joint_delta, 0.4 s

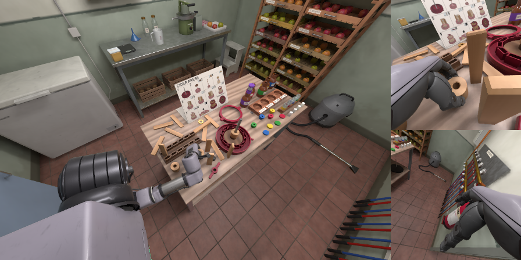R joints 32 93 125 89 -85 35, 423 -451 501, 0 0 -100, 100 0 0, 96, tips 15 -12 123, 26 105 124, 5 106 125, -16 106 122, -40 102 103. L joints -18 3 114 -34 -74 97, 366 382 38, 39 -3 -92, -9 -100 0, 43, tips 15 -18 124, 23 -75 125, 5 -76 125, -11 -40 62, -27 -37 56. Torso joints 785. Base. Head 65 54. Camera 190 66 789, 24 53 -81, 91 -42 0

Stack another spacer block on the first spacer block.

R499502500501502500500 L543503624516359411485t505460486i498522495m500522493r500499495l500499497
